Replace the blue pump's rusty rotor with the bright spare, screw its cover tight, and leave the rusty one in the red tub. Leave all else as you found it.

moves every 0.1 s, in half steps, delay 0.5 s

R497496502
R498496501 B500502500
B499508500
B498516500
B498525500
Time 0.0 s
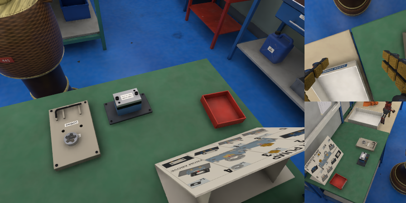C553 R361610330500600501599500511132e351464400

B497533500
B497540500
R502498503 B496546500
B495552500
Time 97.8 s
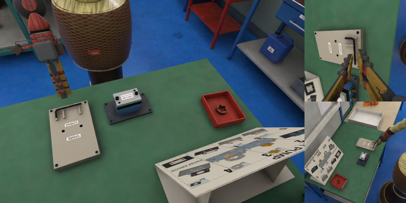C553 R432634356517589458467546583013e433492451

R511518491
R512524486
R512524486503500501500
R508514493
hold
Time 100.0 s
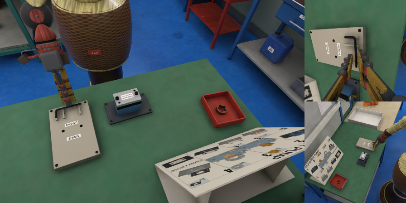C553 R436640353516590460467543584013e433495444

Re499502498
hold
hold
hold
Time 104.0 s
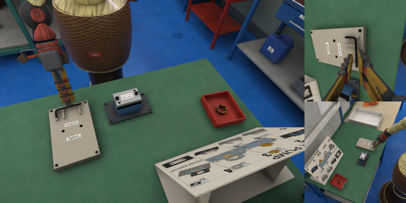C553 R435639353516590460467543584013e434497447

R499452503
R500466500
R500482500
R498492501
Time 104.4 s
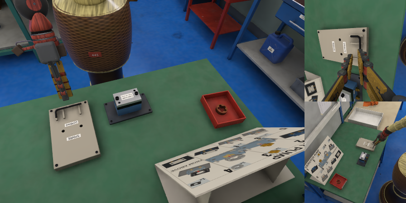C553 R435629353516590459467544583013e434489450

hold
hold
hold
hold
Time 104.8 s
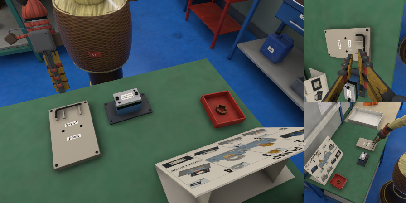C553 R435622353516590459467544584013e435485452

hold
R499496503
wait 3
R498502501
R498514501e496510486
R499528503e497518483
R499528503e498522489
R498522504e500524496
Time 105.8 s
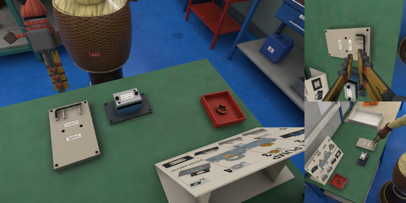C553 R435622353516590460467543584013e435484452

R497516502e499522498
R499516503e498520497
R499514503e500520496
R498516501e500520496
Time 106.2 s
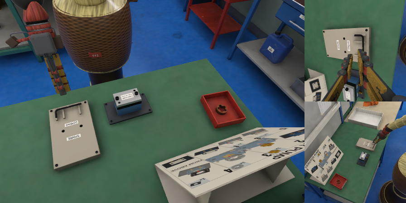C553 R435626353516590460467543584013e434486451

R498518501e500520496
R499518503e500520496
R499514503e499518498
R499514503e498518497
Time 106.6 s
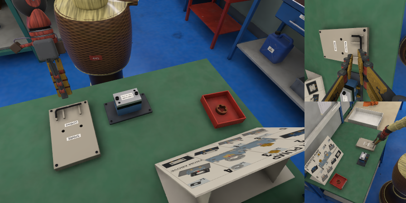C553 R435631353516590460467543584013e434491451

R498512501e500518496
R498506501e499512498
hold
Re499502498
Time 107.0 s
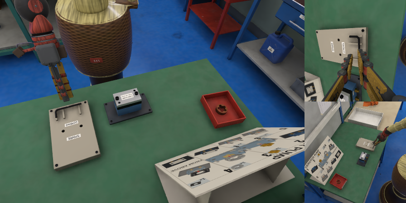C553 R435634353516590460467543584013e434495451

hold
hold
R499502503
R499506503
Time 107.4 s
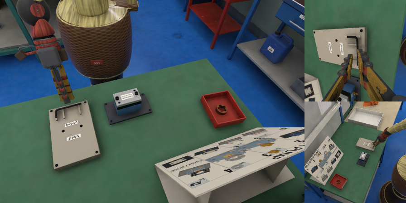C553 R435637353516590460467543584013e434498451

R500514504497500499500
R501518502
R501520502497500499500
R501518497
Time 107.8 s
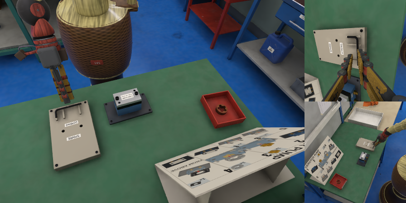C553 R435637353516590460467543584013e434498451

R502516496499500498500
R503512493
R501510497
R500504500
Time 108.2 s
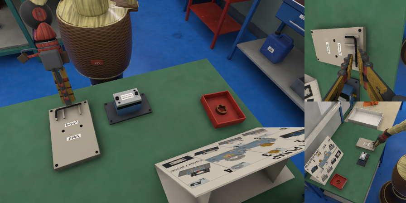C553 R436641353517590459467545583013e434502451

hold
hold
hold
R501500502500500500487
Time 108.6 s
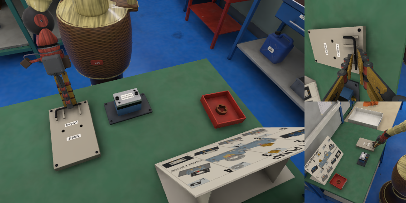C553 R436644351517589458467545583013e434504450

hold
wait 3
R498498501
hold
hold
